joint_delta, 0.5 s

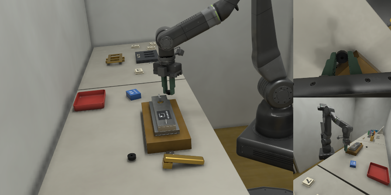R joints -37 21 93 0 66 -51, 430 202 913, -1 0 -100, -100 2 1, 24. Torso joints 329. Base. Camera -263 1185 1394, 59 -71 -39, -79 -61 -9

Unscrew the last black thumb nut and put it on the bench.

R528528548496422733476
